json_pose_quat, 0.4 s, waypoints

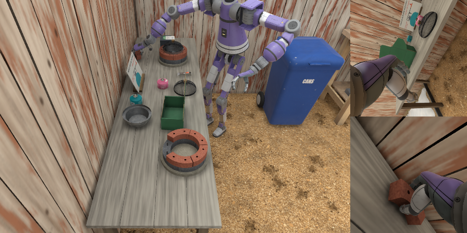R 507 -596 29, -7 -39 -92, 84 -52 15, 39, tips 18 17 125, 21 72 125, 4 72 125, -12 70 122. L 380 449 152, 52 33 -79, -68 72 -15, 62, tips 15 -9 125, 21 -85 126, 4 -85 126, -12 -86 122. Base. Camera 1593 1176 1109, -49 -56 -67, -76 66 1
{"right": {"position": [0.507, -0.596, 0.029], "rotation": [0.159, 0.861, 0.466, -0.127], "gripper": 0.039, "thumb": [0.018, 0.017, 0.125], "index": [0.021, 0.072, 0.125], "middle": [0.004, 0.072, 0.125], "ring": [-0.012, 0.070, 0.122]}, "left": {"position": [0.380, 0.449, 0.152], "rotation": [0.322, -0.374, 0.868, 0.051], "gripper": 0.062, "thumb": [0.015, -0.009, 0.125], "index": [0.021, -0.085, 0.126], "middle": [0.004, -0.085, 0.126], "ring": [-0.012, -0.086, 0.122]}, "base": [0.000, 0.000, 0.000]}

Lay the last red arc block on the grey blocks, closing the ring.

{"right": {"position": [0.516, -0.577, 0.097], "rotation": [0.162, 0.863, 0.462, -0.129], "gripper": 0.024, "thumb": [0.018, 0.059, 0.110], "index": [0.020, 0.048, 0.118], "middle": [0.005, 0.058, 0.121], "ring": [-0.012, 0.066, 0.121]}, "left": {"position": [0.379, 0.449, 0.152], "rotation": [0.322, -0.373, 0.869, 0.051], "thumb": [0.015, -0.008, 0.125], "ring": [-0.012, -0.087, 0.122]}}
